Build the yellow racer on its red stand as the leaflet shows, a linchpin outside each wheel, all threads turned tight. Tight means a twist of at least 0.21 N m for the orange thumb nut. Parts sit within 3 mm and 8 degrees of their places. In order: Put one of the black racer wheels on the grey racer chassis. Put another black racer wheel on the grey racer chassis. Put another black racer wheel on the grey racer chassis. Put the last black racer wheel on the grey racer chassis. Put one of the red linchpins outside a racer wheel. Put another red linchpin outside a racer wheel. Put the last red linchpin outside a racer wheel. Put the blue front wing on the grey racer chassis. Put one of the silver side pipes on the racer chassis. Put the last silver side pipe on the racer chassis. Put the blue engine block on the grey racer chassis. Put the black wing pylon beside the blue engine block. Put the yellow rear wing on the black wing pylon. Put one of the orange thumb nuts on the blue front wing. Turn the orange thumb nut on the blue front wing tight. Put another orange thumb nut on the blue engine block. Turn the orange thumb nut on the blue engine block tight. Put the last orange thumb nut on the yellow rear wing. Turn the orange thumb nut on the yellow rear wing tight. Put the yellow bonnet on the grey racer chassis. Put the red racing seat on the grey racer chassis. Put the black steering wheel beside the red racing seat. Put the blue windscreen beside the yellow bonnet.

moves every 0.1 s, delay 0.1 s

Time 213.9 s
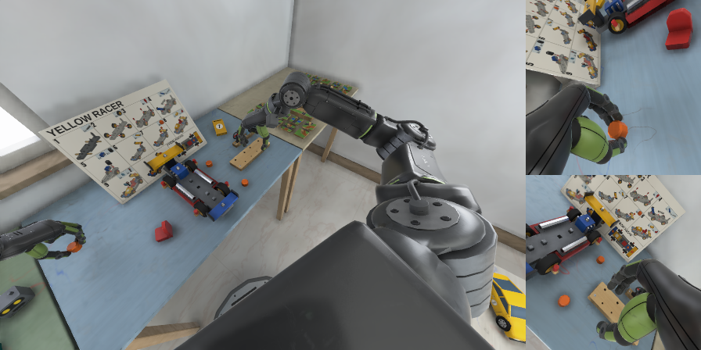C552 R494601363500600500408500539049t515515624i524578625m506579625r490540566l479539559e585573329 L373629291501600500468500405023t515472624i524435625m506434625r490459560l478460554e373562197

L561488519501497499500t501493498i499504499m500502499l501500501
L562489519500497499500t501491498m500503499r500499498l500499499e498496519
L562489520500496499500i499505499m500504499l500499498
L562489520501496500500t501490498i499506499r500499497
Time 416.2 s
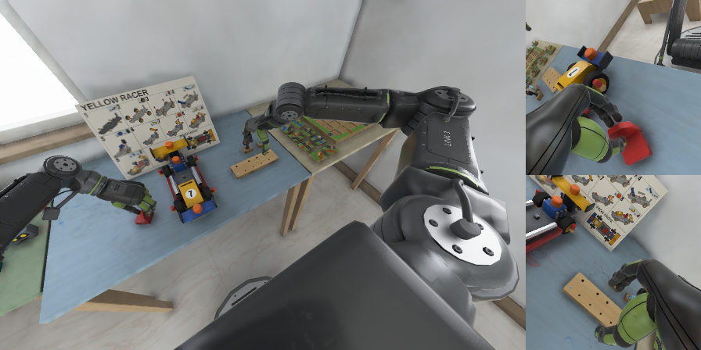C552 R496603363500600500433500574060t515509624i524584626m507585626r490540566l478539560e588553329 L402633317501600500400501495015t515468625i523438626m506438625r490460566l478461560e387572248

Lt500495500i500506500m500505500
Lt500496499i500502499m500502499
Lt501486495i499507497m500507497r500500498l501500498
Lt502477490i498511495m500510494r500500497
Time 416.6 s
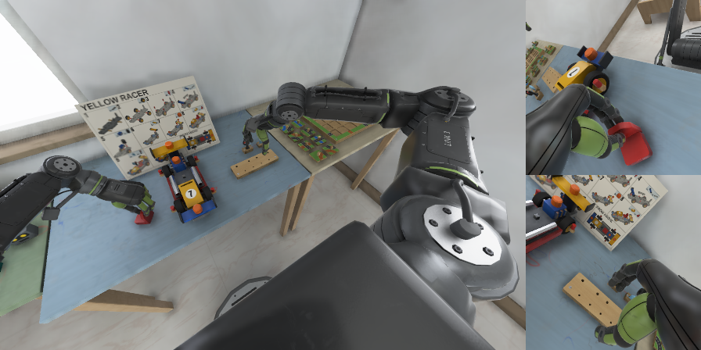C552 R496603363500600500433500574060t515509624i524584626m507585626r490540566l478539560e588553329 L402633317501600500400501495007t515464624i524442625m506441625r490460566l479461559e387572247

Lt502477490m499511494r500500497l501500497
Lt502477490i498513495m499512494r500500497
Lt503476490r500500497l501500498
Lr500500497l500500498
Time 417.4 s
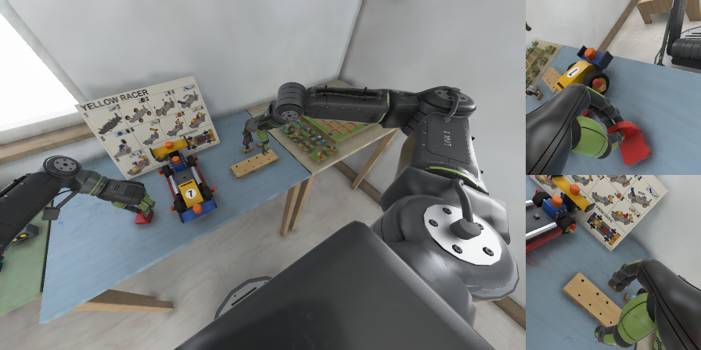C552 R496603363500600500433500574060t515510624i524584626m507584626r490540566l478539560e588553329 L403632318501600500400501494006t515463624i523442625m505442625r491460558l479460553e386572247

Rt500505500i500496500m500495500r500500499l501500500 L505470509500485500500t502481492i498511496m500509496l500499498e492485494
Rt500502500i500496500m500496500r500500501 L511471520500470500500r499499499e491485490
Rt500502500i500495499m500495500r500500501 L514474527501459500500t502482493i499510496l500499499e491488489
Rt500501500i500499500m500499500 L515477529501456499500r499499499l500499499e493487492
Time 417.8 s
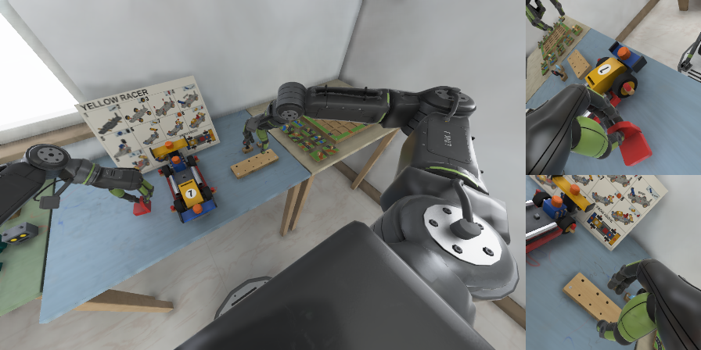C552 R496603363500600500433500574046t515517624i524578625m506577625r490540566l479539560e588553329 L407620326500600500411500455006t515463624i523442625m506442625r490459557l478459551e382566243

Rt501512498i500495499m500495498r500500498l500501498 L515480528501457499500e495484495
Rt500503500i500496500m500495500r500500499l500501500 L515481527502459499500e498482502
Rt500503500i500495500r500500501 L514483525502462500500e502478509
Rt499501501i500496501m500497501r500500501l500500501 L514484524501464500500
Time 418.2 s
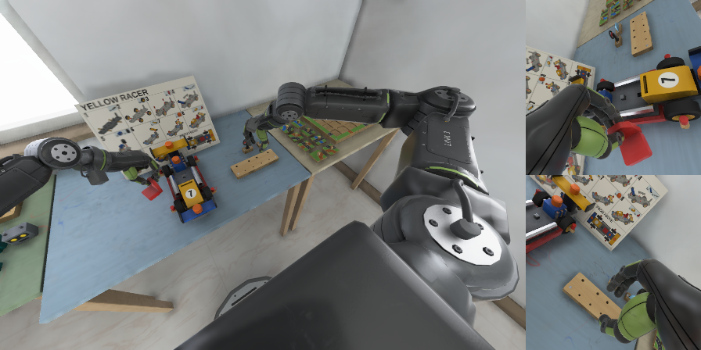C552 R496603363500600500433500574035t516523624i524573625m506572625r490540566l479540559e588553329 L413612338501600500454501411006t515463624i524442625m506442625r490458556l478458551e382557244

Ri500496500m500496500e499500500 L514485523501465499500e510486518
Rt500503500i500495500m500495500e498500500 L514486524501463500500e515501523
Rt500504500i500494500m500495500 L515487526501459500500e523505532
Rt500504500m500496500 L516491527501457500500e531500539
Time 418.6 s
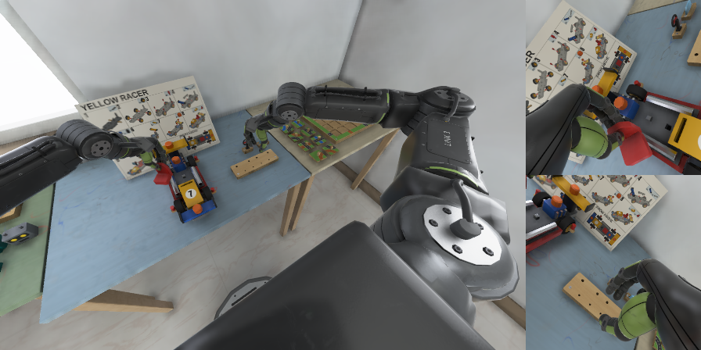C552 R496603363500600500433500574026t515526624i524567626m506567625r490540566l479540560e588553329 L419607349501600501510501401006t515463624i524442625m506442625r490458556l478458551e388555254

Rt500502500i500499500m500499500 L515498526501459500500e537497541
Rt500507499i500495499m500495499r500500498l500500499 L511512518500470500500
Rt500499500i500499500m500499500r500501500l500499500 L505522508500486500500
Rt500505499i500497499m500497499r500500499l500500499 L500523500
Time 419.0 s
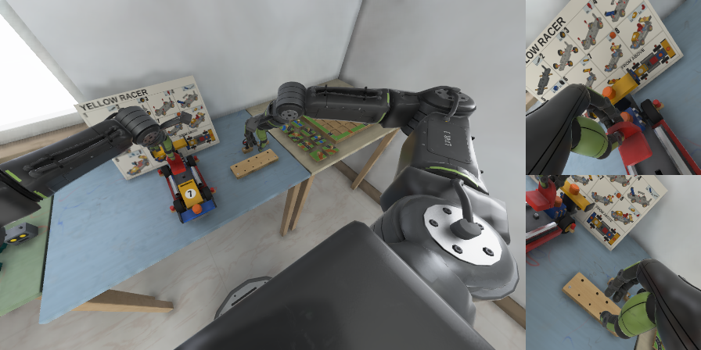C552 R496603363500600500433500574017t515531624i524563625m506562625r490540565l478539559e588552329 L424611357501600501551500414006t515463624i524442625m506442625r490458556l478458551e400556266

Rt500498500i500502500m500502500r500500501l501500500 L498511498
L499502498501500501500
Rt500498501m500502501
hold
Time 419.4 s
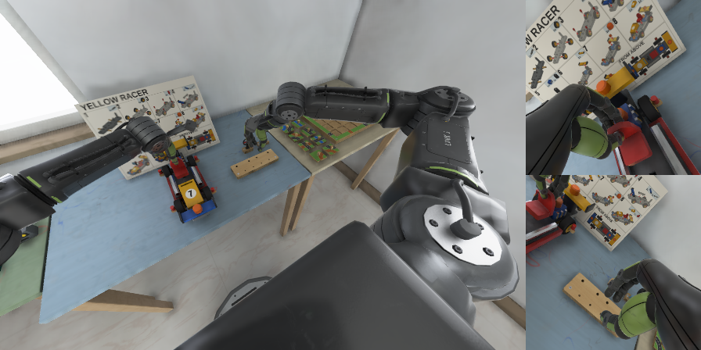C552 R496602363500600500433499574020t515529624i524564625m506564625r490540566l479539559e588553329 L424615357500600502551502414006t515463624i524442625m506442625r490458556l478458551e400558266

L501499498
L502500498501500501500
L501502497
L501504498
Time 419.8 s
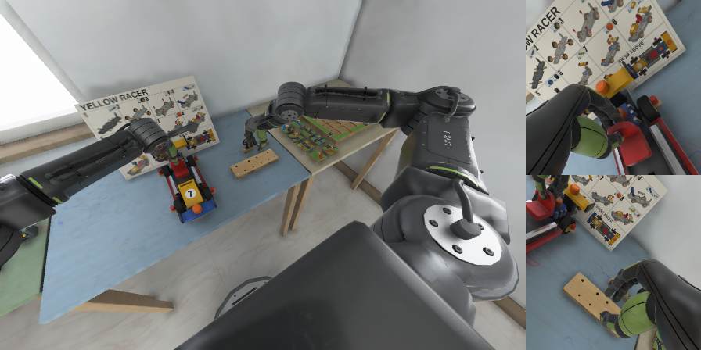C552 R496602363500600500433500574020t515529625i524564625m506565626r490540566l479539559e588553329 L425615357499600503551503414006t515463624i524442625m506442625r490458556l478458551e400559266

L500505499
L500506499
L500506498
L500506498
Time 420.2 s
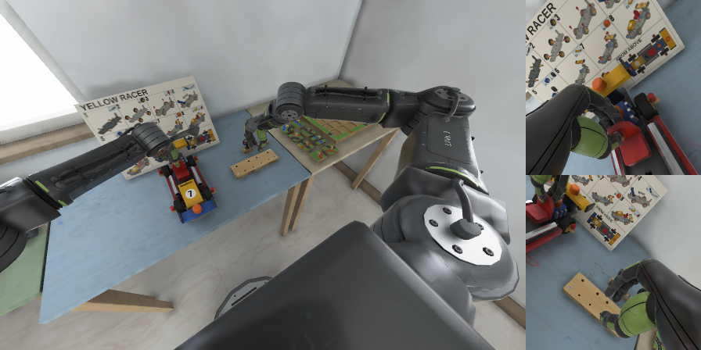C552 R496603363500600500433500574020t515529625i524564625m506565626r490540566l479539559e588553329 L425618357499600503551503414006t515463624i524442625m506442625r490458556l478458551e400560266

L500504499
hold
hold
L500499498
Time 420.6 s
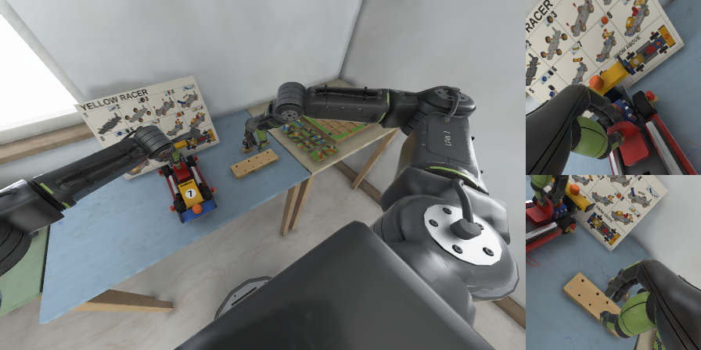C552 R496602363500600500433500574020t515529625i524564625m506565626r490540566l479539559e588553329 L425620357499600503552503414006t515463624i524442625m506442625r490458556l478458551e401561266

hold
Lt501491497i499505498m500505498r500499500
Lt500501500i500501500m500501500r500500499
Lt500502500i500498500m500498500r500501500
Lt500503500i500497500m500497500r500501500
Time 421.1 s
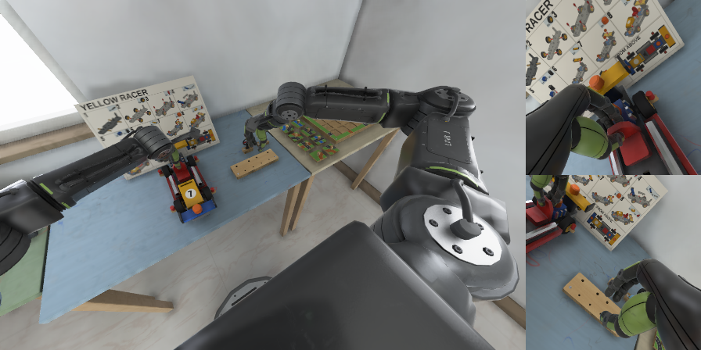C552 R496602363500600500433500574020t515529625i524564625m506565626r490540566l479539559e588553329 L425620357499600503551503414009t515465624i524441625m506441625r490458556l478458551e401561266

hold
Lt500501500r500499500
hold
hold
R496501512500502500500 L500487499
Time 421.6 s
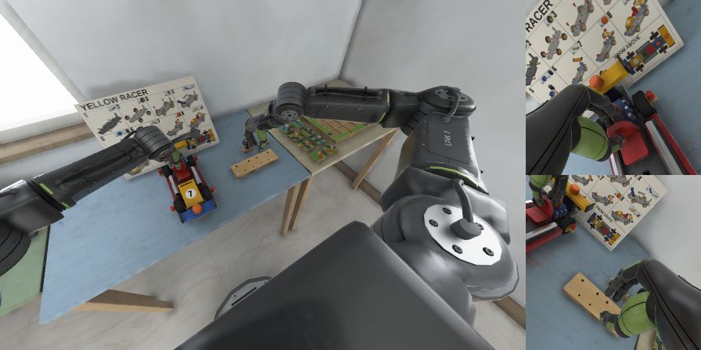C552 R496602363500600500433500574020t515529625i524564625m506565626r490540566l479539559e588553329 L425620357499600503551503414013t515466624i524439625m506439625r490458556l478458551e401561266

R492505526500504499500 L499475497500501500500
R488508538500505499500 L492470488500504500500e486482490
R485509547500506499500 L483472475500506500500t500501500r500502502l500501501
R484510550501507499500 L476478462500509500500r500502506l501502505
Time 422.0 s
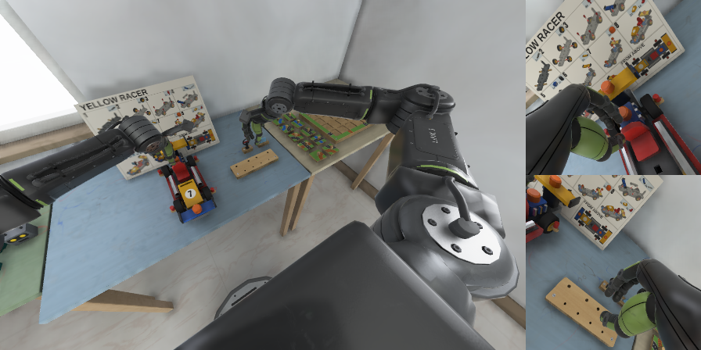C552 R491606379501600499439502579020t515529625i524564625m506564626r490540566l479539559e578554335 L421608351499600503547503412013t515467624i524439625m506439625r490459556l478459551e394555261

R484510550501507499500e465502514 L471484454499512499500t500502500r500501506l500501504
R486511547501506499500 L468488449498514499500i500499500m500499500l501502503
R488511542501506500500 L467490447499514500500r500500502l500501504e468494442
R492516529501504500500 L467491446499514500500r500500502l501501504e473495439
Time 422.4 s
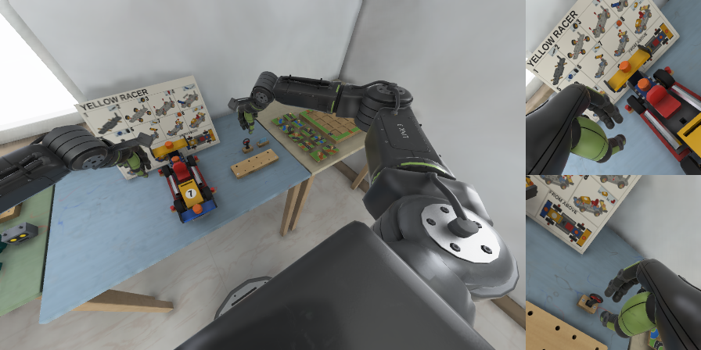C552 R485612400502600498447503585020t515529625i524564625m506564626r490540566l479539559e563556340 L408603330499600502529502404016t515468624i524438625m506438625r490460563l478461556e379552237

R496516517502502500500 L467490446498514500500r500500502l500499503e480496438
R499510507e492504501 L468491448498514500500r500500502l500500501e487496439
R500502501501501500500e496503501 L469493450499513499500r500500502l500500501
Re497503501 L471494452499512499500
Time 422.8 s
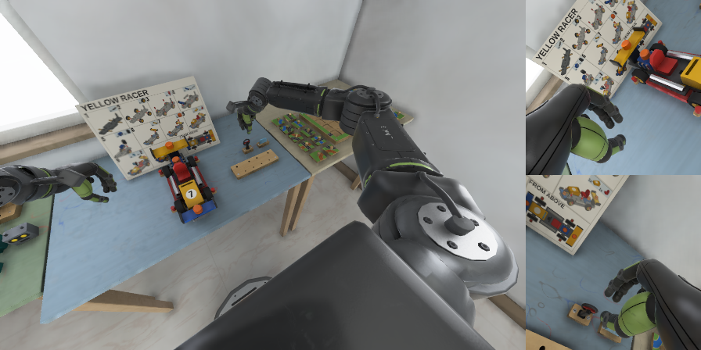C552 R484618405503600499449502586020t515529625i524564625m506564626r490540566l479539559e559558341 L394600308500600501509501400016t515468624i524438625m506438625r490460565l478461559e372550210

R500498499 L473496457499512500500
L480504469499509500500
L488511480499505500500
L494508490
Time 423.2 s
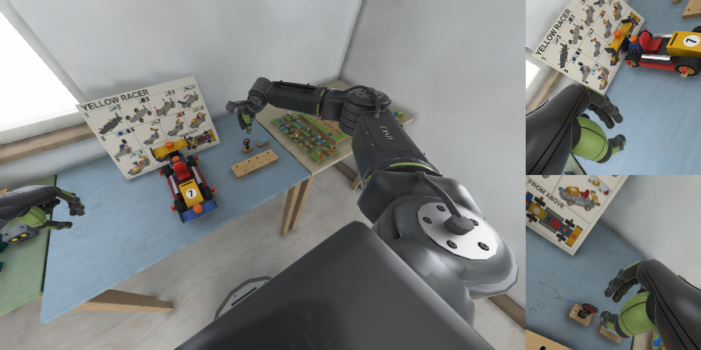C552 R484617405503600499449502586020t515529625i524564625m506564626r490540566l479539559e559559342 L385602294500600500495500400016t515468624i524438625m506438625r490460566l478461560e373552195

hold
hold
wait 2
L501499500
L502499500
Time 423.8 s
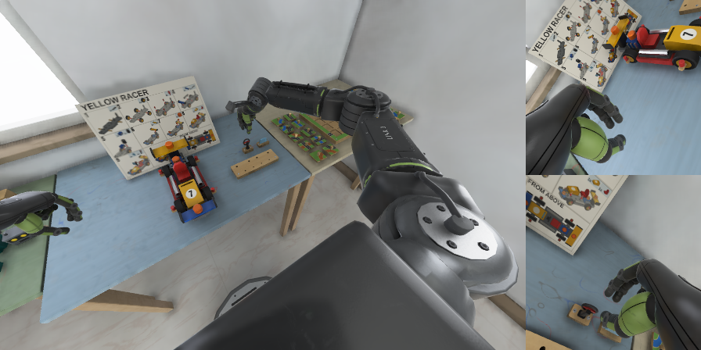C552 R484618405503600499449502586020t515529625i524564625m506564626r490540566l479539559e559558341 L384602293500600500495500400016t515468624i524438625m506438625r490460566l478461560e373552194

L502499500
hold
hold
R498508499500499501500
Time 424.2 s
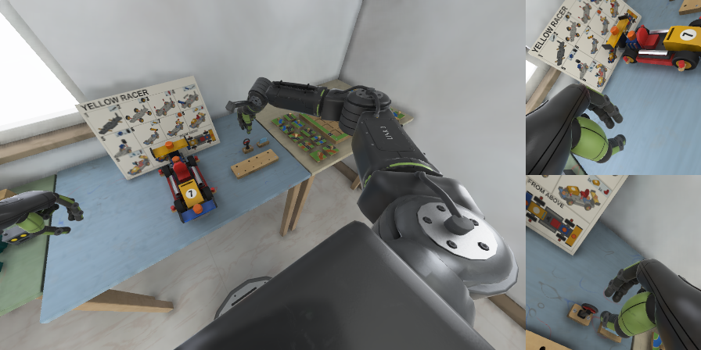C552 R484618405503600499449502586020t515529625i524564625m506564626r490540566l479539559e559558341 L385602294500600500495500400016t515468624i524438625m506438625r490460566l478461560e373552194

R496518500501498501500
R497522500501499501500
R499521499
R500518499
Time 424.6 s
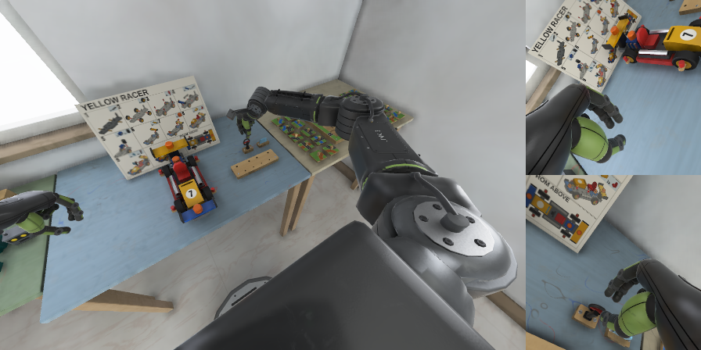C552 R483627405502600500447501585020t515529625i524564625m506564626r490540566l479539559e557563341 L385602294500600500495500400016t515468624i524438625m506438625r490460566l478461560e373552194

R500514499
R500507499
hold
hold
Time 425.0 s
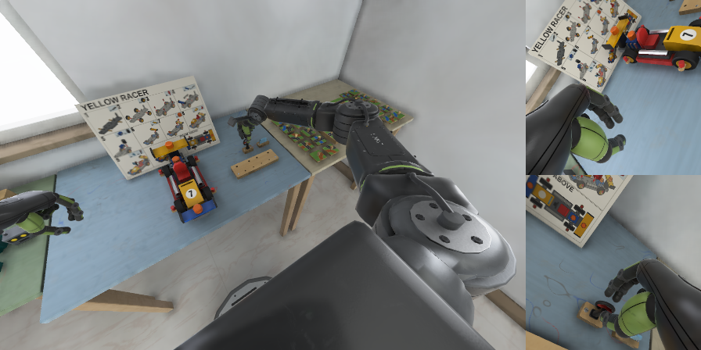C552 R483631405501600500448501585020t515529625i524564625m506564626r490540566l479539559e556565341 L385602294500600500495500400016t515468624i524438625m506438625r490460566l478461560e373552194

Rt500506500i500496500m500494500
hold
Rt500506500i500496500m500494500
Rt500505500i500496500m500494500
Rt500505500i500496500m500494500
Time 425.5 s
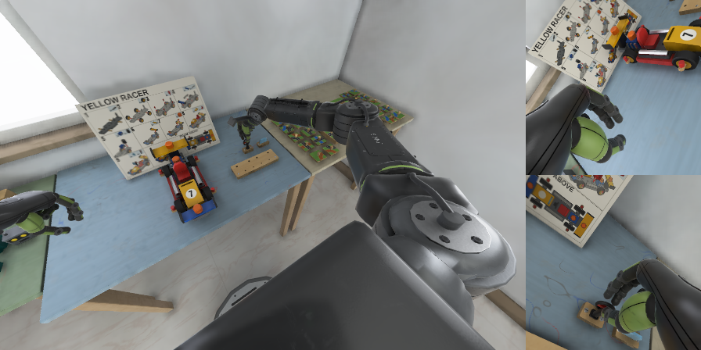C552 R482631405501600500447501585007t515536625i524560625m506557626r490540566l479539559e556565341 L385602294500600500495500400016t515468624i524438625m506438625r490460566l478461560e373552194

Rt500505500i500495500m500494500
Rt500500499i500495500m500499499
Rt500500499i500497500
Rt500508498i499499499m499495498r500500499
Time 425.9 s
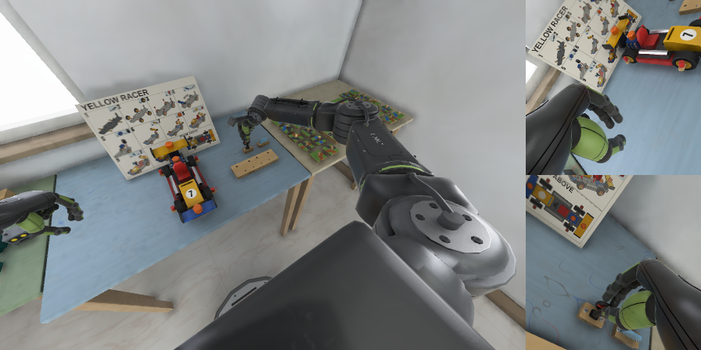C552 R482631405501600500447501585004t515536625i524555626m507555626r490540566l479539559e556565341 L385602294500600500495500400016t515468624i524438625m506438625r490460566l478461560e373552194

Rt501514497i499499499m499493498r500500497l500500498
Rt501515496i499497499
Rt501513496i499495498m500493497r500500497l501500497
Rm500492496r500500497
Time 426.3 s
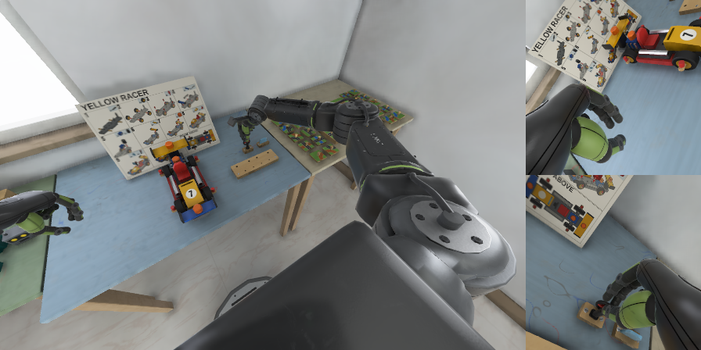C552 R482631405501600500447501585002t515539625i523556625m507555627r490540563l479539557e556565341 L385602294500600500495500400016t515468624i524438625m506438625r490460566l478461560e373552194

Rr500500497l501500498
Rr500500497l500500498
Rt500509497i499496499m499494497
Rt500503499i500499500m500498499r500500501l500500501
Rt500499500i500501500m500501500
Rt500497500i500503500m500503500
Rt500495500i500505500m500505500
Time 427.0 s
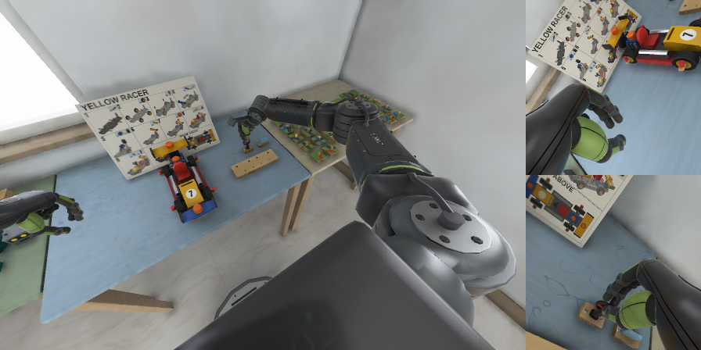C552 R482631405501600500447501585004t515537625i524557626m507556627r490540561l479539556e556565341 L385602294500600500495500400016t515468624i524438625m506438625r490460566l478461560e373552194

Rt500490499i500510500m500511499r500500502l500500502
Rt500493499i500505500m500508499
Rm499504500r500500502
R501499500m499500500r500500502l500500502
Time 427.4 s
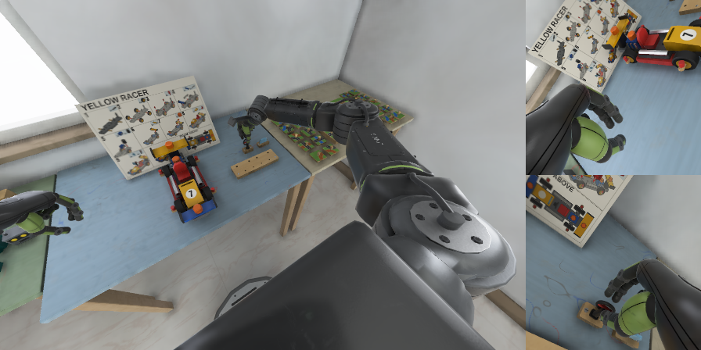C552 R483631405502600500448501585021t515529624i523565626m507565625r490540563l479539557e556565341 L385602294500600500495500400016t515468624i524438625m506438625r490460566l478461560e373552194

R501500500501504500500t500501500
R501502500501507500500r500500502
R501501499501505500500m500499500
hold
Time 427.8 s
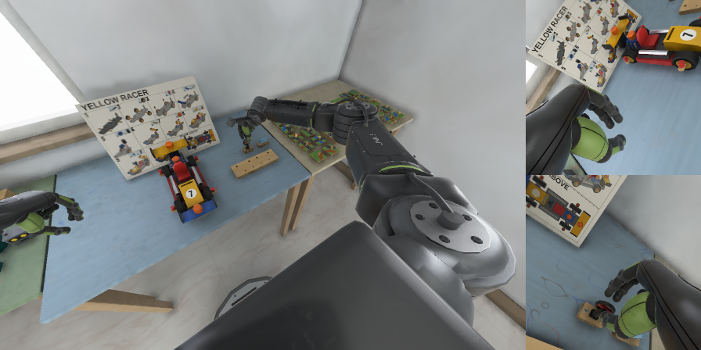C552 R483632405502600501453500588020t515529624i523564625m506565626r490540565l479539559e556565341 L385602294500600500495500400016t515468624i524438625m506438625r490460566l478461560e373552194

R501499500
Rt500504500i500495500m500494500
hold
Rt500504500i500494500m500494500
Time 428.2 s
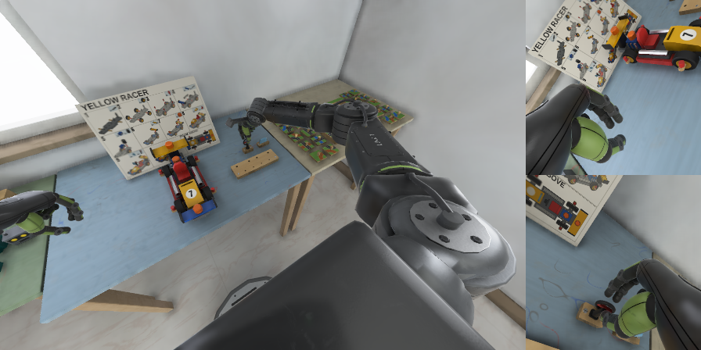C552 R483632406502600501454500589015t515532624i524562626m506561626r490540566l479539559e556566341 L385602294500600500495500400016t515468624i524438625m506438625r490460566l478461560e373552194

Rt500504500i500494500m500494500
Rt500504500i500494500m500494500
Rt500504500i500494499m500494499
Rt500501500i500496500m500498499
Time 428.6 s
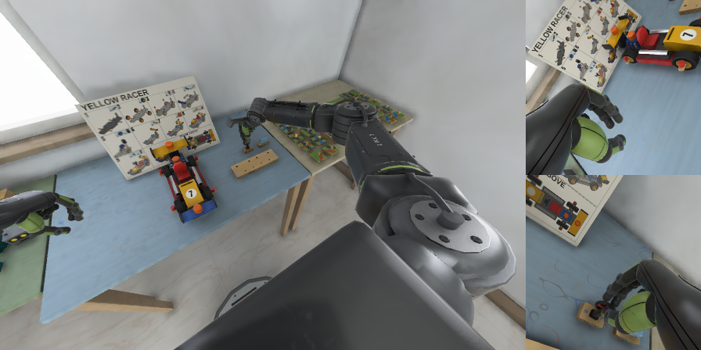C552 R483632406502600501454500589004t515536624i524555626m506554626r490540566l479539559e556565341 L385602294500600500495500400016t515468624i524438625m506438625r490460566l478461560e373552194

Rt500505498i500498499m500497498r500501499
Rt501509496i499497498m500496497r500500497l500500498
Rt501511497i499496498m500495498l501500497
Rt501510497r500500497
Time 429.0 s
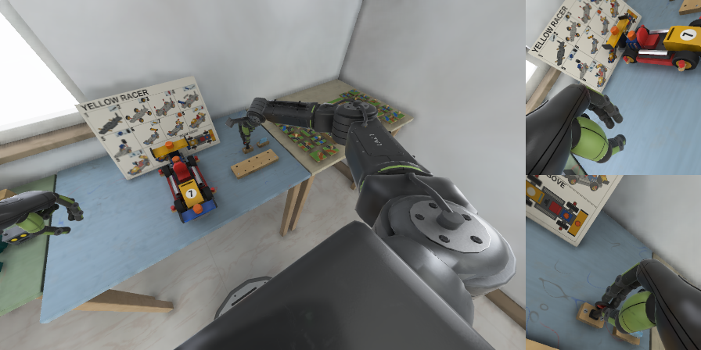C552 R483632406502600501454500589002t515536624i524554625m506554625r491540564l478539558e556566341 L385602294500600500495500400016t515468624i524438625m506438625r490460566l478461560e373552194

Rm499495498r500500497l501501498
Rr500500497l500500498
Rr500500497l500500498
hold
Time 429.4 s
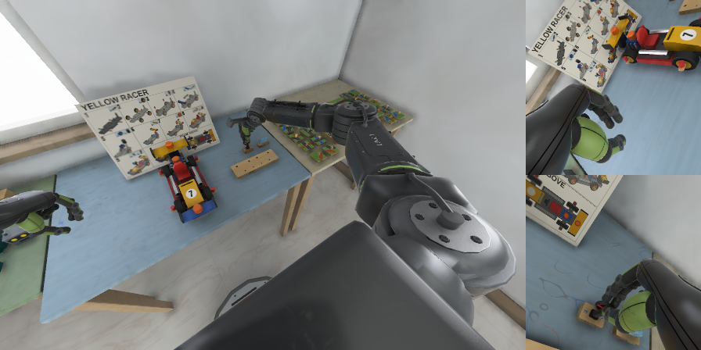C552 R483632406502600501454500589002t515537624i524554625m506554626r491540560l479540555e556566341 L385602294500600500495500400016t515468624i524438625m506438625r490460566l478461560e373552194

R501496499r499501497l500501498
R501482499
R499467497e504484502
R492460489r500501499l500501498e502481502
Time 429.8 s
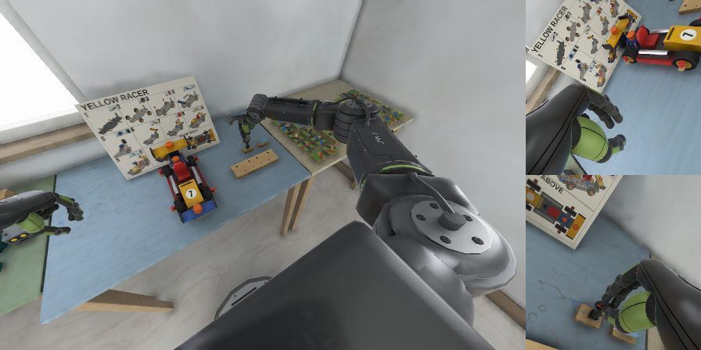C552 R482624405501600502454499589002t515537624i524554626m506554626r490541557l478541553e557562341 L385602294500600500495500400016t515468624i524438625m506438625r490460566l478461560e373552194

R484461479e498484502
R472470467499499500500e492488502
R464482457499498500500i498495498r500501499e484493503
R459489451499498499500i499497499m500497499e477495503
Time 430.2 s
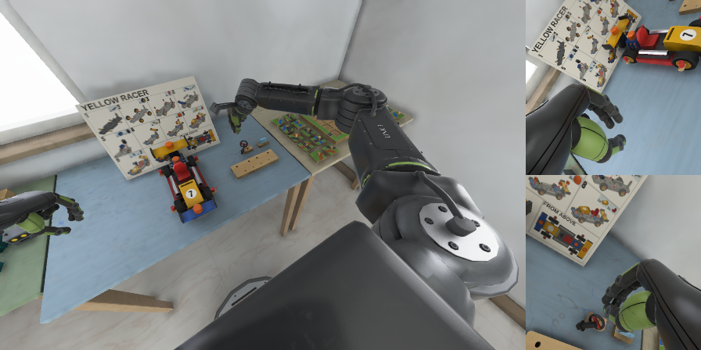C552 R471612392501600501453499588000t516542622i523551625m506550624r490542556l478542551e554557342 L385603294500600500495500400016t515468624i524438625m506438625r490460566l478461560e373552194

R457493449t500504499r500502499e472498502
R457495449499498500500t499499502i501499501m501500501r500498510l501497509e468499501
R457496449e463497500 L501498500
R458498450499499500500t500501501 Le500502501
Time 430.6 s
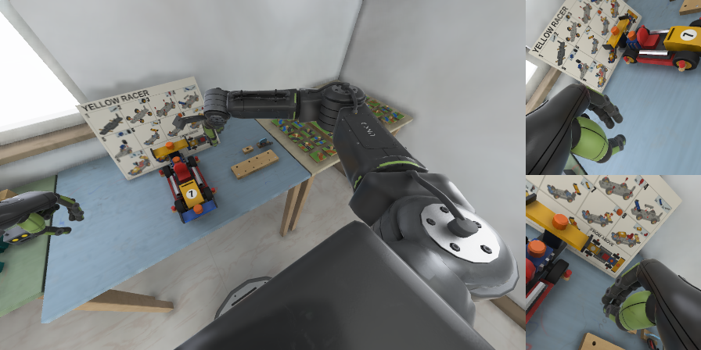C552 R451609370501600501451500587000t515541624i524552626m507551625r490540564l479539558e541555343 L385602294500600500495500400016t515468624i524438625m506438625r490460566l478461560e373552194

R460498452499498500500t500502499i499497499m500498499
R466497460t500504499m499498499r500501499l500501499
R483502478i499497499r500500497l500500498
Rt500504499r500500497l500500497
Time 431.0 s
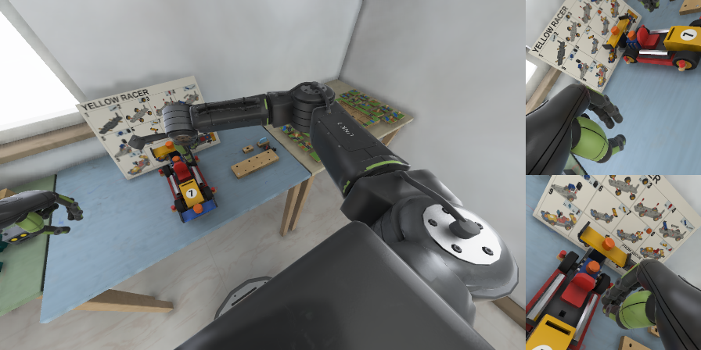C552 R437609354501600500449501586000t515541624i524551626m506550625r490541565l479539559e527555341 L385602294500600500495500400016t515468624i524438625m506438625r490460566l478461560e373552195

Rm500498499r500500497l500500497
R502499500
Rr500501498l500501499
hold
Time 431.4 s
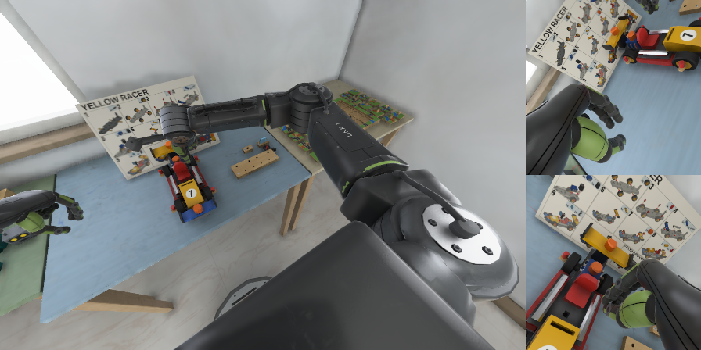C552 R437609354501600500449501586000t515542624i524551626m506550625r490541561l478539556e527555341 L385602294500600500495500400016t515468624i524438625m506438625r490460566l478461560e373552195

hold
hold
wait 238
Rt499498500i500505501m500496497
Rt499482503i501520504m499490486r500500501
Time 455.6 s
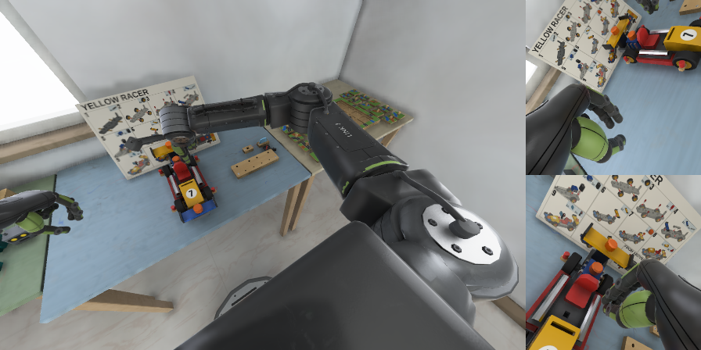C552 R437609354501600500449501586000t515541624i524552626m506550625r490541561l478540555e527555341 L385602294500600500495500400016t515468624i524438625m506438625r490460566l478461560e373552195

Rt500470503i498539502m499487468r500500502l501500501
Rt498457500i495544498m499495459l500500502
Rt501466497i492532495m501503470r500500502l501499503
Rt501477496i495517495r500500502
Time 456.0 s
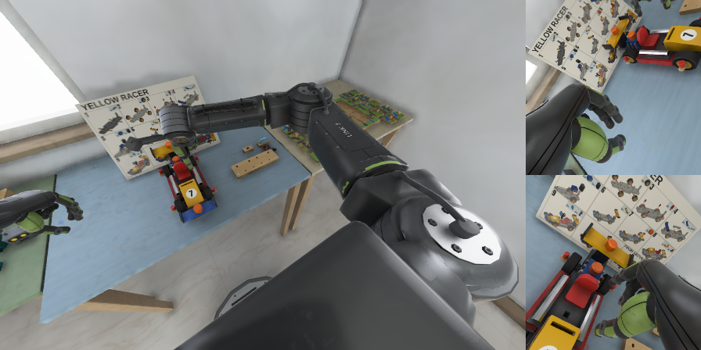C552 R437609354501600500449501586056t514499626i519599626m505540581r490541563l479539558e527555341 L385602294500600500495500400016t515468624i524438625m506438625r490460566l478461560e373552195

Rt501489497i496506497r500500502l500500502
Rm500502497
Rm500502497r500499501l500500501
Rt500499500r500499501
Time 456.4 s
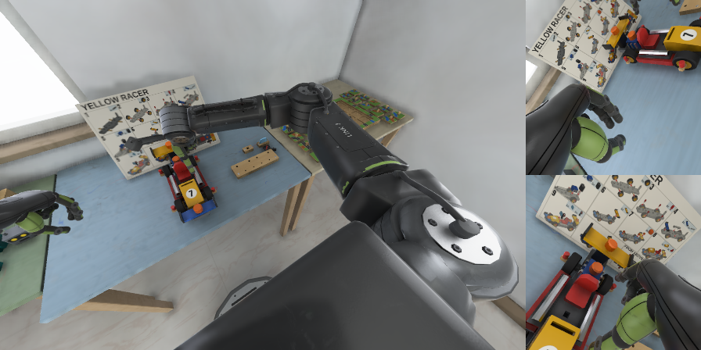C552 R437609354501600500449501586069t515488623i515601625m506543575r490541565l479539560e527555341 L385602294500600500495500400016t515468624i524438625m506438625r490460566l478461560e373552195

hold
hold
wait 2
R503499501500501500500t500503501i500502500
R513502508501507500500t500502501
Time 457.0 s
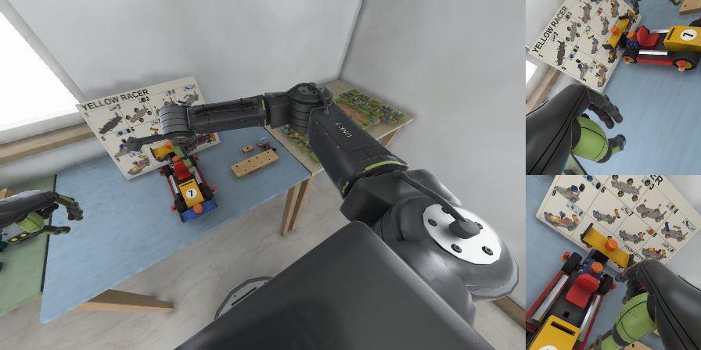C552 R437609354501600500449501586070t515488623i515601625m506544575r490540566l479539560e527555341 L385602294500600500495500400016t515468624i524438625m506438625r490460566l478461560e373552195

R524505516501513500500t500505501i500499500
R531507522500517501500
R534508524500518501500t500506501i500495501
R535508525501519500500t500504501i500494501m500500499l500500499e516503502
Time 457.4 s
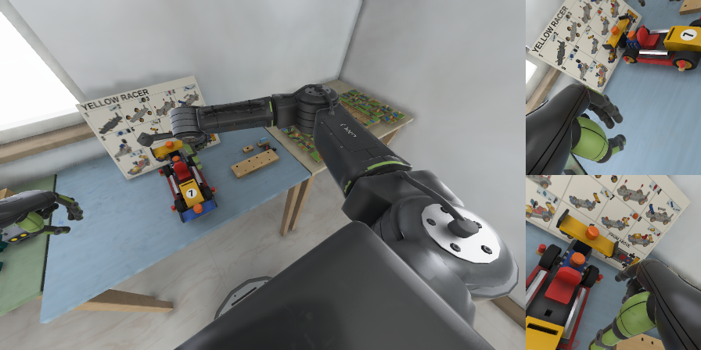C552 R447612361500600500468500595065t515493624i515601625m506544575r490540566l479539560e534558342 L385602294500600500495500400016t515468624i524438625m506438625r490460566l478461560e373552195

R535508525501519500500i500495500l500500499e516501502
R535507525501519500500t500501500i500497500l501500500e515503501
R535507525501519500500t500506499i500497499l500500501e515505500
R534507525501519501500t500499500i500499500e514504500
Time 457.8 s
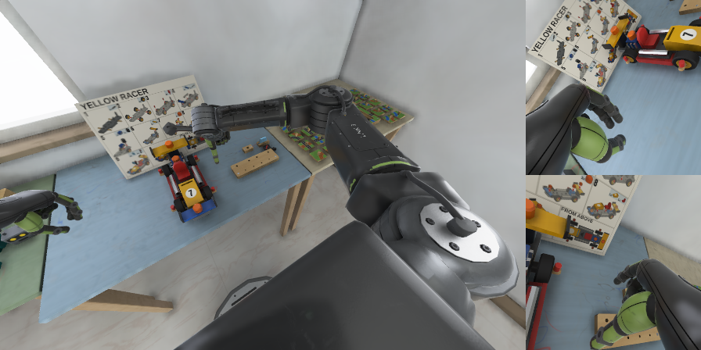C552 R463616373501600502497498600057t515497625i516594626m506544574r490540566l479539559e542559343 L385602294500600500495500400016t515468624i524438625m506438625r490460566l478461560e373551195

R534509524501519501500t500502501i500493501m500500499r500500498l500500499e513505500
R535508525501520500500t500503499i500495500m500500501r499500500l501500500e510504500
R535507525501519500500t500499499i500499500m500500501e508502500
R535508525500519500500t500502500i500497500m500500499r500500499l500500499
